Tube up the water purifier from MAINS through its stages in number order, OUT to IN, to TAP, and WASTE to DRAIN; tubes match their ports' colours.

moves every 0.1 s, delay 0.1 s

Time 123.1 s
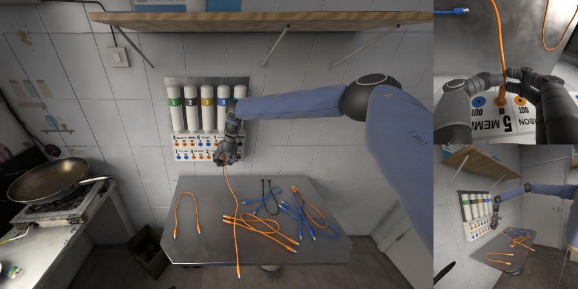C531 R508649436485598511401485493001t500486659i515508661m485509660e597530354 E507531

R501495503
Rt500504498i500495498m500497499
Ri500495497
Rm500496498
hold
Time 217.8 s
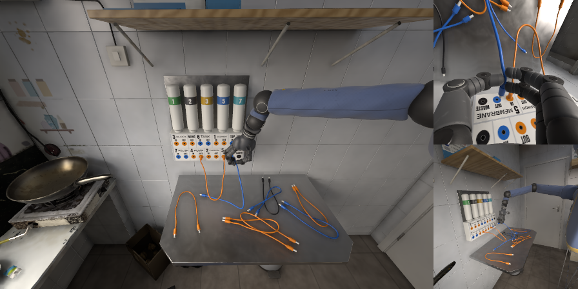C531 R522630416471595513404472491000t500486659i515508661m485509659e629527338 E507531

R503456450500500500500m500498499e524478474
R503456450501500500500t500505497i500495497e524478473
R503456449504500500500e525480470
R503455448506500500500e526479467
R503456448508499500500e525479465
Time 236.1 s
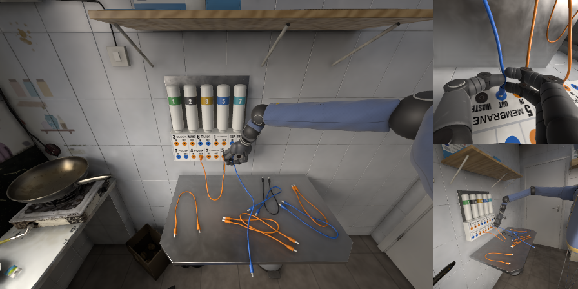C531 R521645436472592528404474488000t500487659i515507661m485509659e625538343 E507531

R500499499
R499498497
R498497496
R498495497m500499500
Rt500503498i500497498
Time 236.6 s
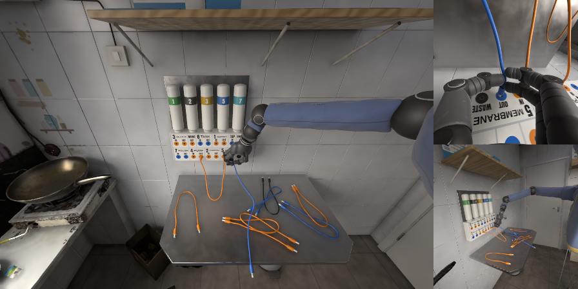C531 R521645435472592528404474488000t500487659i515507661m485508659e626538342 E507531

hold
R498498499
hold
hold
hold
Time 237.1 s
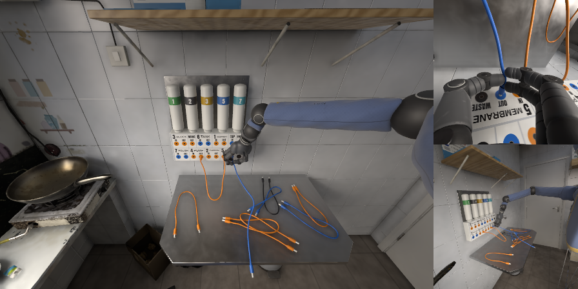C531 R520644435472592528404474488000t500487659i515507661m485508660e626538343 E507531

hold
R499499499
R498499499e498499501
hold
R498499499
R499500500
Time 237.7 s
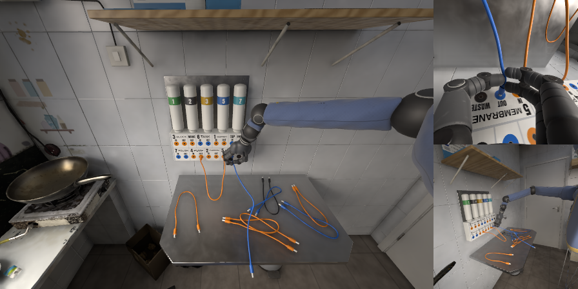C531 R520644435472592528404474488000t500487659i515507661m485508660e625537343 E507531

hold
R499499500
R498499500
R498499500
R498499501
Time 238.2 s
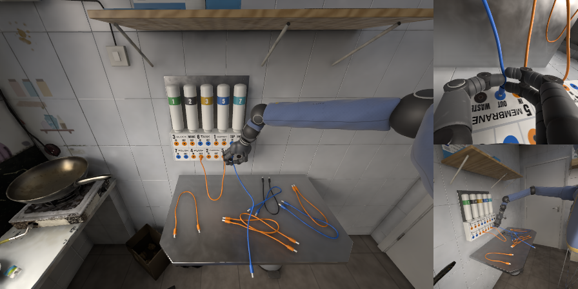C531 R520645435472592528404474488000t500487659i515507661m485509660e625537343 E507531

R499499501
R499499501
R499498501
R499498501
hold
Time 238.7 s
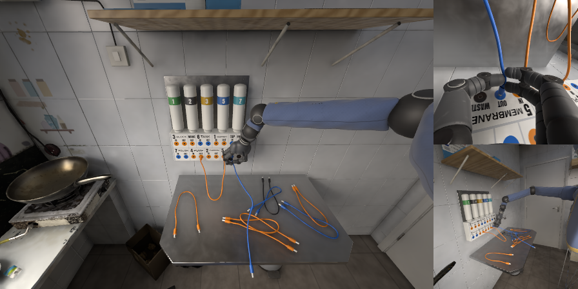C531 R520645436472592528404474488000t500487659i515507661m485509660e624538343 E507531

hold
R499499500i500496498
Rt500504498
Rm500498499
hold
R499499500t500505497i500495497
R499500500
R499501501
R500502502
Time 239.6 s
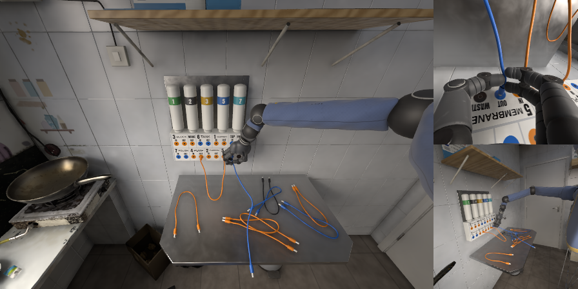C531 R520645436472592528404474488000t500487659i515507661m485508659e624538344 E507531

R500502502
R500502503
R499501504
R499499505
R499497504
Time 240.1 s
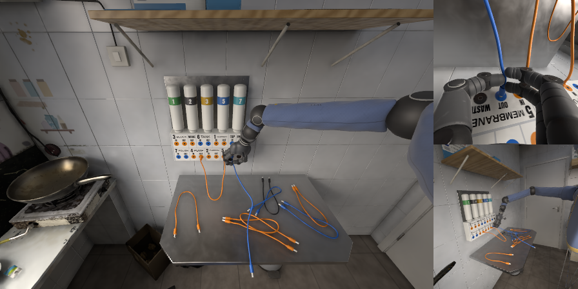C531 R520646437472592528404474488000t500487659i515507661m485509659e624539344 E507531

R499498504
R500500504
R500500505
hold
hold
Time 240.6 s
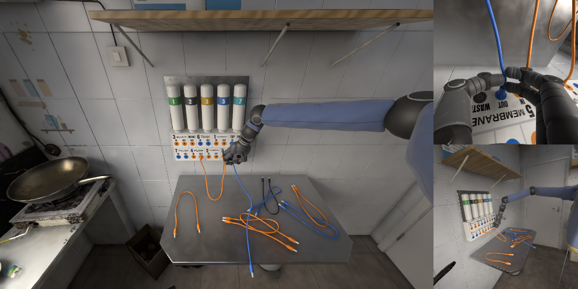C531 R520646438472592528404474488000t500487659i515507661m485509659e623539345 E507531

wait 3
R500499504t500504498
Rt500502498i500499498m500499500
Rt500498499i500505499m500504501
Rt500496499i500508499m500506501
Rt500496500i500508499m500506501
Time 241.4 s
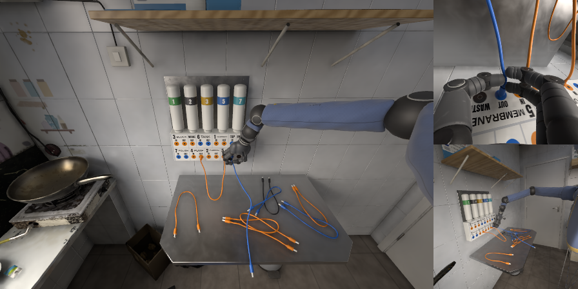C531 R520646438472592528404474488001t500486658i515509661m485510659e623539345 E507531

Rm500506502
Ri500504500m500506503
Ri500501501
R498499498500499498500i500499500m500500501
R499499496501497491500m500499500
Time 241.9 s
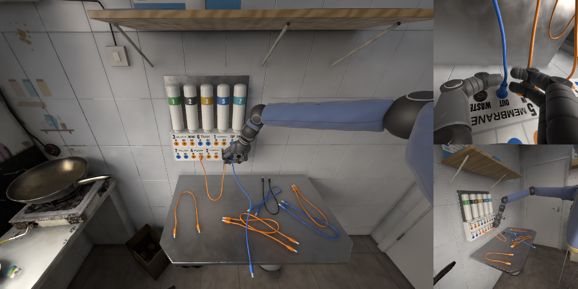C531 R520646439472592528404474488012t500483658i515518660m485518660e623539344 E507531

R500499496502495482500i500499500
R500498497502492477500e449469517
R500499497502489474500
R501499498503484476500
R501500499503481481500
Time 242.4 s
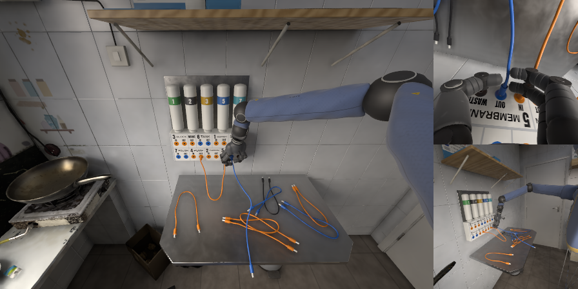C531 R521647438497596529403504476011t500482658i515516660m485517661e605527350 E507531

R503501499501482486500
R502501499501485490500
R501501499500491494500m500501500
hold
Ri500498499
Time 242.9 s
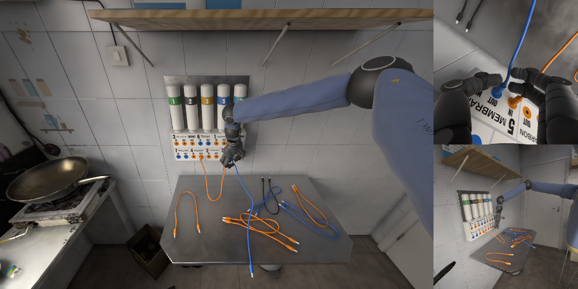C531 R523646438509594532416525451011t500482658i515517661m485515660e595521352 E507531

hold
Rm500502501
Ri500498499
Ri500497499
Rm500502502
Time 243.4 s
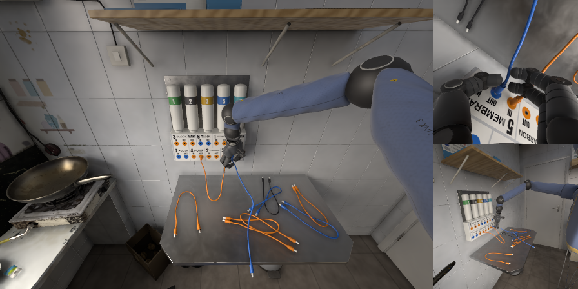C531 R522647438510594532416525451011t500482658i515517660m485515659e595521352 E507531

Rt500502500i500496499m500500501
R499500499t500505500i500494500m500496501
R498500499m500496500
R498500501t500504500i500494499m500495500
R499500505t500504500i500494499m500495500
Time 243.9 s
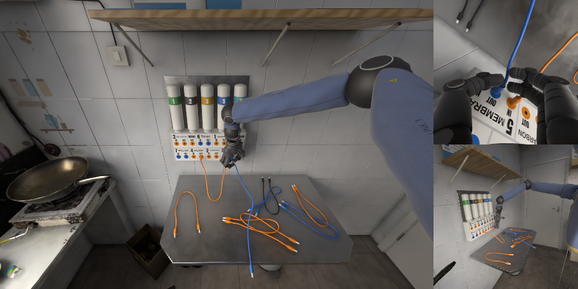C531 R522647438510594532417525451004t500486658i515514661m485513660e594521352 E507531

R500499508i500498499m500495500
R499499509t500499500m500495500
R499499510t500501499i500495497m500498498
R499500510t500502499i500493497m500496498
R500499511t500503499m500495498
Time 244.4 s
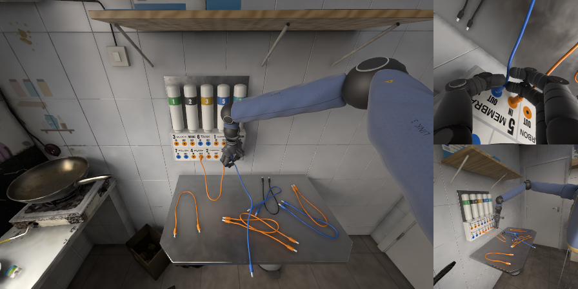C531 R522647441510594532417525450001t500489658i515514661m485511660e593522354 E507531

R501499512t500503499i500493497m500494498
R501499512501501500500i500493497
R501500510t500503498m500493497
hold
R501500508t500503498i500492496m500491497
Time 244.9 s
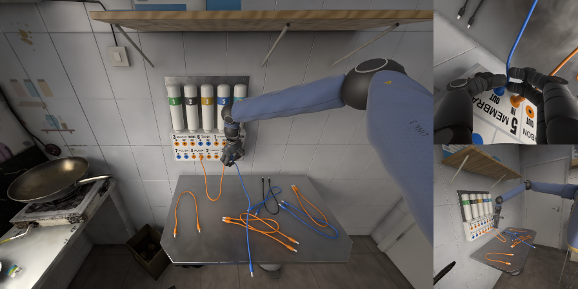C531 R523647443509594533417526450000t500491657i515513661m485512660e593522354 E507531

hold
hold
Rt500504498i500491496m500490497
hold
Rt500505497m500489496
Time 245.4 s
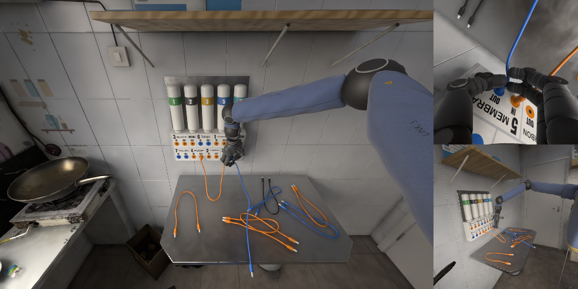C531 R523647443509594533417526450000t500491657i515513660m485513660e593522354 E507531

R501500506
R500499502t500506497i500490496e496499501
R500499497
Rt500501498i500495497m500494497
Rt500492501i500504499m500504499
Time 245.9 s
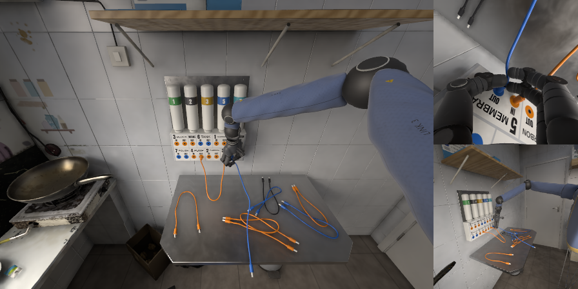C531 R523647442509594533417526450000t500491657i515512660m485511660e594521353 E507531

Rt500488501i500508499m500509500
Rt500488502i500508500m500510501
Rt500493501i500505500m500510501
Rm500509501
Rm500509502
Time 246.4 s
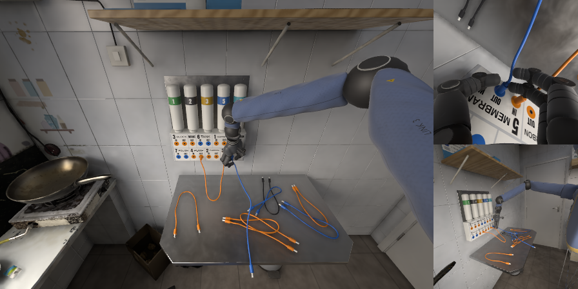C531 R523646441510594533416526451018t500478658i515522660m485516659e593521352 E507531

R498497495
R498486487t500501500m500508503
R498475475i500499500m500508503
R499469460i500498500e516477487
R501472447499497500500m500498500e522478484
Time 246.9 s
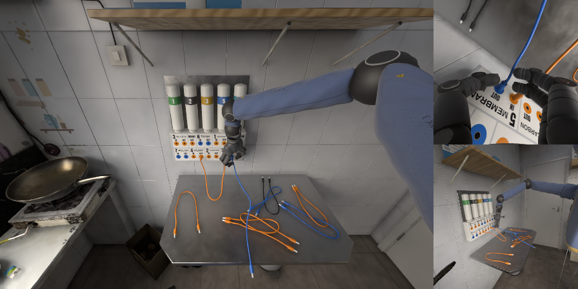C531 R523641436510594533416526451023t500478659i515523660m485525661e596517350 E507531

R503481441498488500500m500495499e533482480
R505490439497479500500e542489477
R506497444495471501500m500497499e547496476
R505501450494465501500e548501476
R505503453494463500500e543504478
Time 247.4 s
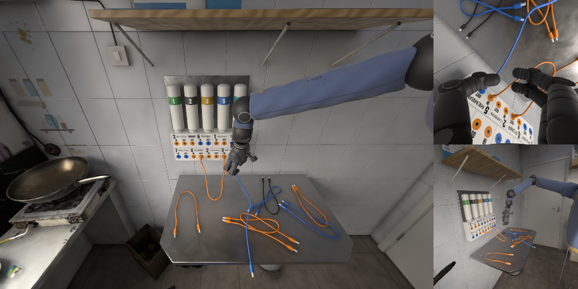C531 R525632408501595532433524430020t500478659i515521660m485522660e614507339 E507531

R504504453494462500500e538504479
R504505454494462499500e532504481
R504506454495463499500e526505484
R504509455495463498500e520505488
R503512457495463498500e514505492
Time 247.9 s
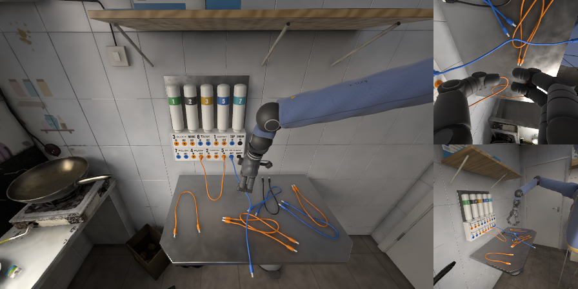C531 R527635383485597518493517402020t500478659i515521660m485521660e632507329 E507531

R503517458495462497500e507505497
R503519459496463497500e501504501
R503521460496463496500e496503505
R503522459497463496500e492503508
R503522460498464496500e488503510
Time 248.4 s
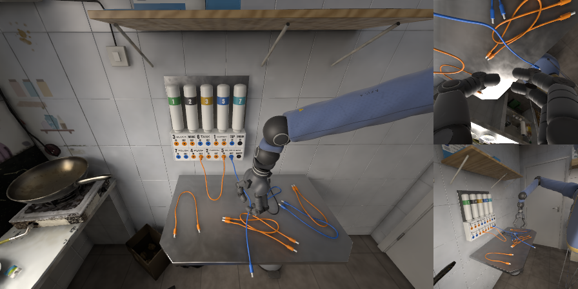C531 R529645361484599500559509419020t500478659i515521660m485521660e633508328 E507531

R503521460499464495500e485501512
R503522459499463495500e480503515
R503523457500464495500e479505516
R503525454500471496500e482510516
R504526452500479497500
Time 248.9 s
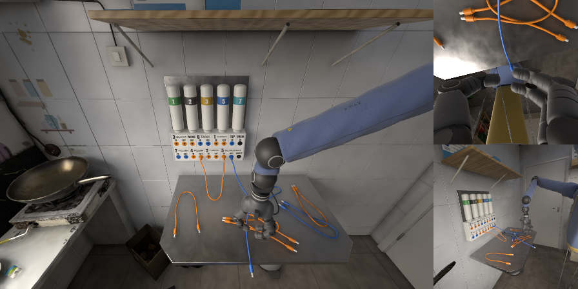C531 R532657339496600492596502474020t500478659i515521660m485521660e624509335 E507531

R503521461500489499500e502528511
R502514473e512533506
R501507486e512523502
hold
hold
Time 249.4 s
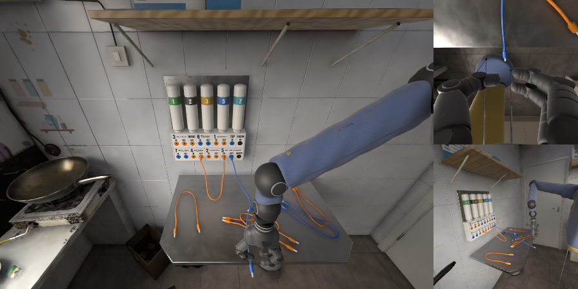C531 R534667322499600491600500493020t500478659i515521660m485521660e622520340 E507531

hold
hold
R498511507503498500500
R497524515507496500500
R497532520510494500500e500542511
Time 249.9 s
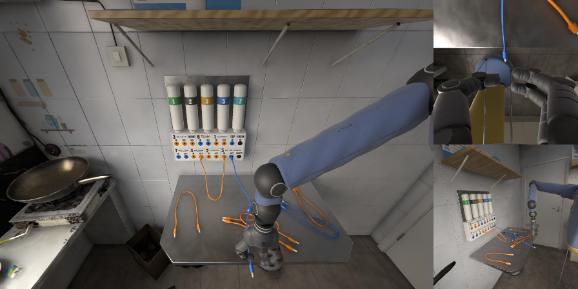C531 R533669323500600493600500494020t500478659i515521660m485521660e622522341 E507531

R496533522512494500500e503549510
R497535519512494500500
R497535516511495500500
R497530510507497500500e507540502
R497524504e514544497
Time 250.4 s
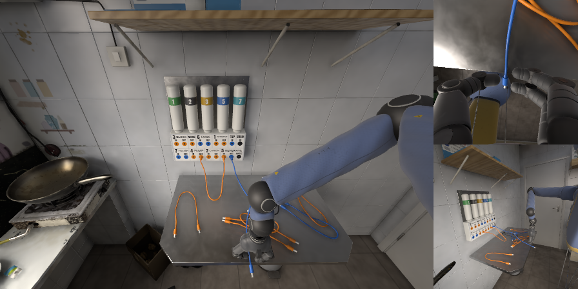C531 R532688334500599511600500505020t500478659i515521660m485521660e620543347 E507531

R499517501e512533496
R499512499
R499505499501500500500
hold
hold
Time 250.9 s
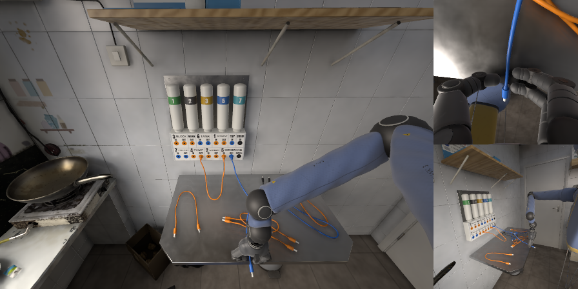C531 R532696335500599513600500506019t500479658i515521660m485520659e623555347 E507531

Rt500499500m500500502
R499500500t500503500i500496500m500498502
Rt500504500i500495500m500497501
Rt500504500i500495500m500496501
R498500499t500504500i500495500m500496501
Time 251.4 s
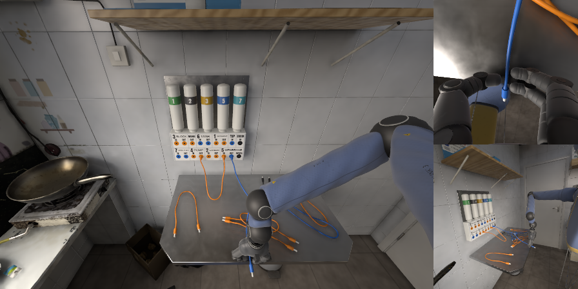C531 R532696335500599513600499506014t500481658i515517660m485518659e623555347 E507531

Ri500495500
Rt500503500i500495500m500497501
Rt500503500i500495500m500497501
Rt500504500i500495500m500497501
Rt500504500i500495500m500497501
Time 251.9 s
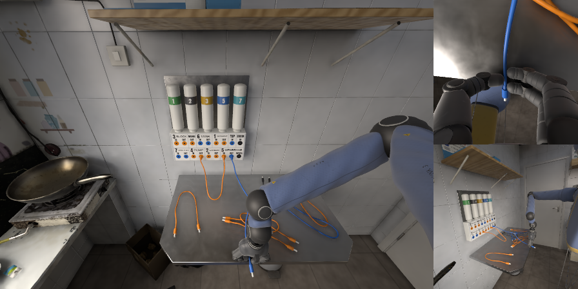C531 R532696335500599513600500506003t500486659i515510661m485513659e623555347 E507531

Rt500504500i500494499m500496501
Rt500499500i500497499m500502501
Rt500502499i500497498m500499500
Rt500504497i500495497m500498499
hold
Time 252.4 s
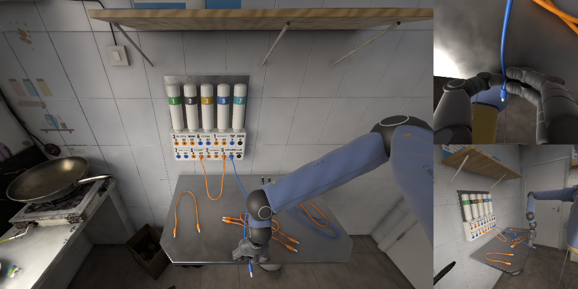C531 R532696335500599513600500506001t500486659i515509661m485511659e623555347 E507531

hold
R499495500
R499490500
R499483499
R499478498
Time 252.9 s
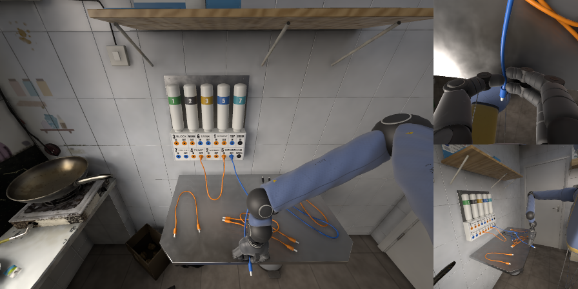C531 R532693335499599513600500505000t500487658i515509661m485511659e623554346 E507531

R499475498
R499477499
R499485499
Re503494498
hold
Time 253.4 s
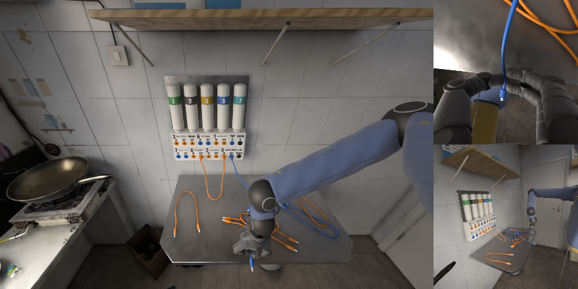C531 R532683335499599514600500505000t500487658i515509661m485511659e624545345 E507531

hold
hold
hold
R498482500
R496464503500501500500
R488454516500507499500e494460496
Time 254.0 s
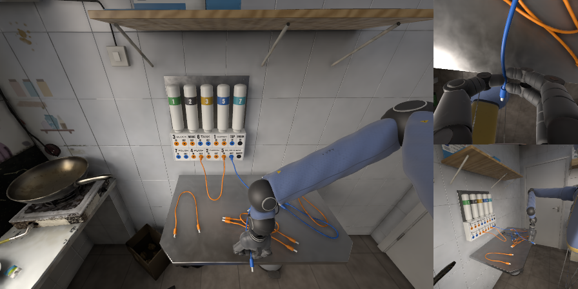C531 R532681335499599513600500506000t500487658i515509661m485511659e624543345 E507531

R479454528499515499500e481458501
R474459535497526499500
R475465535496535499500
R478471532496538499500
R479472530497538499500
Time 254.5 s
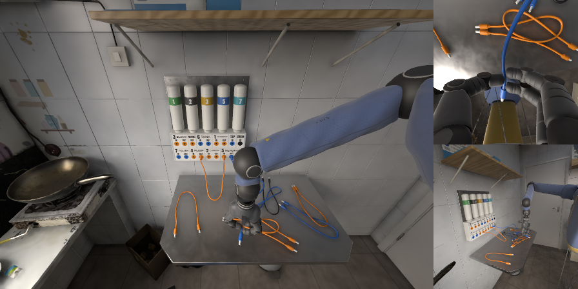C531 R523660349504600509595499469000t500487658i515509661m485511659e614524346 E507531

R479473529497539500500e479482503
R479474529497539501500e478472499
R478473530497538501500e483481500
R478473530498538502500e491495501
R479474531498539503500e496503502
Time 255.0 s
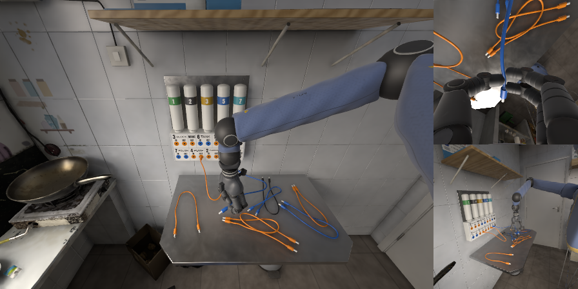C531 R512645365506600498552495415000t500487658i515509661m485511659e603513347 E507531

R480474531498539503500e496501502
R479476530498538503500e491490500
R478476530499538504500e491492500
R477476530500538504500e497502502
R478477531500539504500e499509504
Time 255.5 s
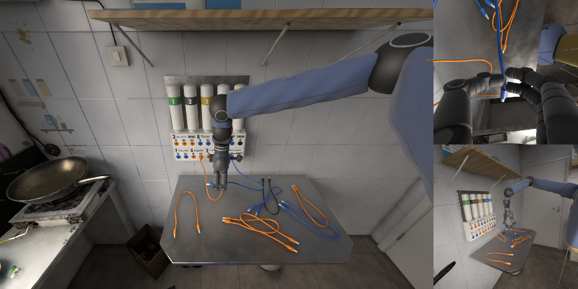C531 R501632382497600492483492402000t500487658i515509661m485511659e598510347 E507531

R478478531501539504500e497510505
R478478530501538504500e496510505
R477477530502539504500e494509505
R477477531503539504500e491507505
R475478534504539504500e485504506
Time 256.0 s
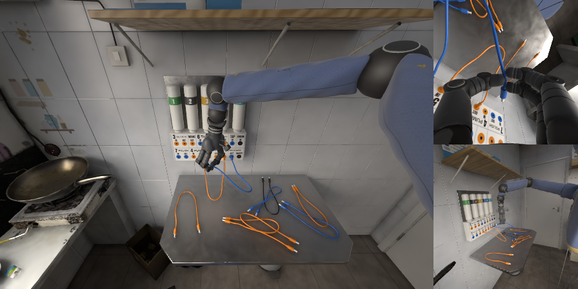C531 R489620399486599499423488437000t500487658i515509661m485511659e596514349 E507531

R474480538504537503500
R474489543503529502500
R476499546502518501500
R483508539502509501500
R491513528501503500500
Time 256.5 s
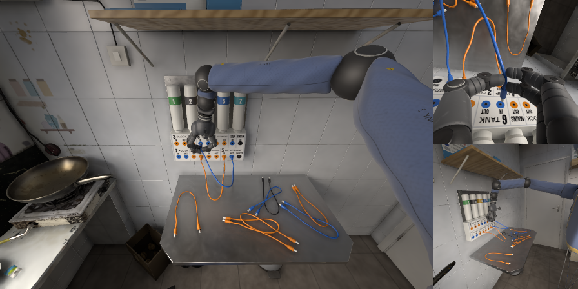C531 R477613421485598511402486488000t500487658i515509661m485511659e582516354 E507531

R496512517501500500500
R497508509
R498504504
hold
hold
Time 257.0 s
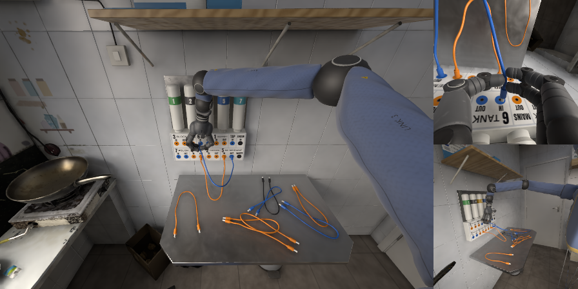C531 R475619430484598512401485491000t500487658i515509661m485511659e576521356 E507531

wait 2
R499500500
R500502502
R500504504
R500505505
R500505505
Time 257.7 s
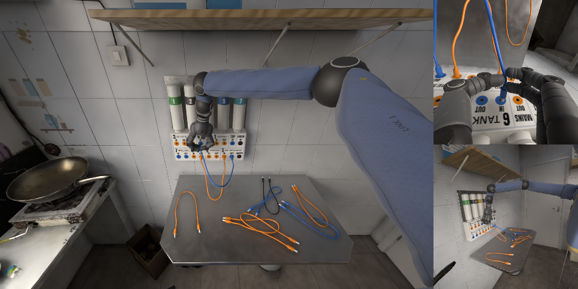C531 R475620432484598512401486491000t500487658i515509661m485511659e575522357 E507531

R500503503
hold
R499499499
hold
hold
hold
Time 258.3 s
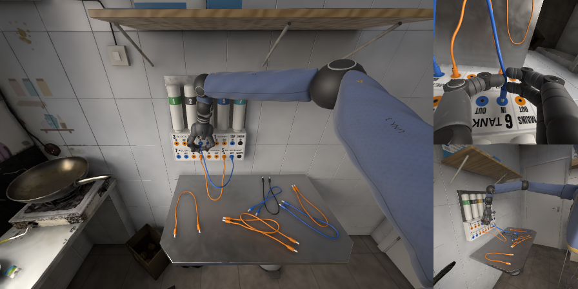C531 R475622433485598512401486491000t500487658i515509661m485511659e575523357 E507531

hold
R499500500
hold
R499500501e495500501
R498500501
R498500501
R498501501
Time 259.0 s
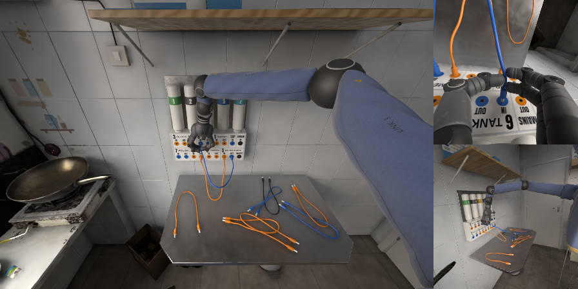C531 R475623434485598512401486491000t500487658i515509661m485511659e574522357 E507531

R499500502
R499499502
hold
R498498501
R498498502
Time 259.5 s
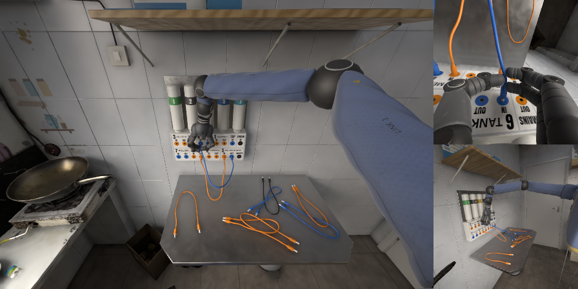C531 R475623436484598512401486491000t500487658i515508661m485511659e573523357 E507531

R498498501
hold
hold
R499501502
R498502503
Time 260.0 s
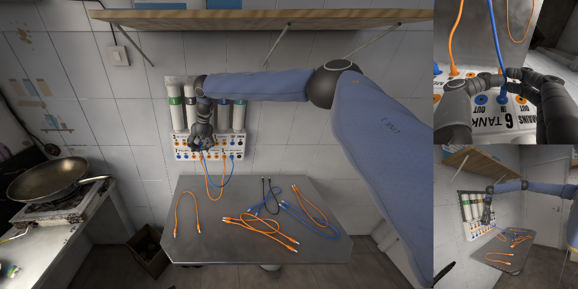C531 R475623436484598512401486491000t500487658i515508661m485511659e573523357 E507531

R498499504
R499496504t500503499i500497498m500499500
R500498505
R500501505
R500500505
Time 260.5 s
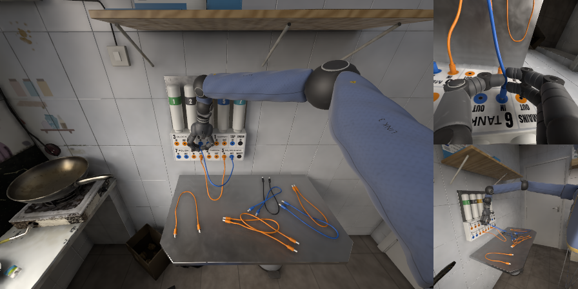C531 R475623437484598512402486491000t500487658i515508660m485511659e572523358 E507531

R500499506
hold
R500499506
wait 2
R500499503
R500499501
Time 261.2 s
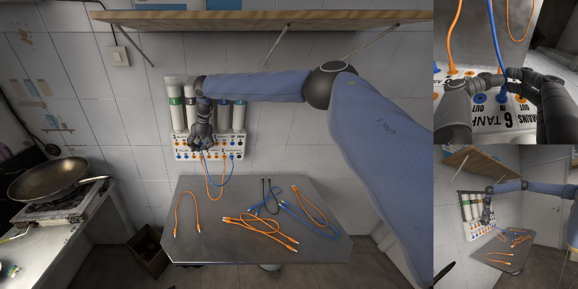C531 R474623438484598512402486490000t500487658i515508660m485511659e571524359 E507531

R499498502
R499498504
R500499505
R502501506
R502500507
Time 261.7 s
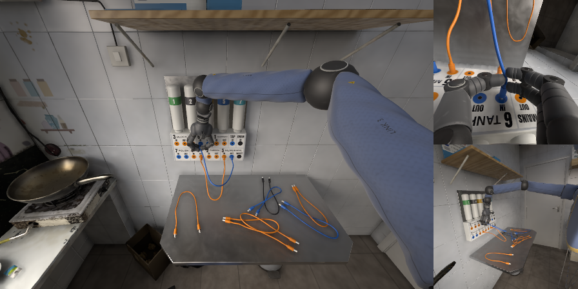C531 R474623438484598512402486490000t500487658i515508660m485511659e571524358 E507531

R500499508
hold
hold
hold
hold
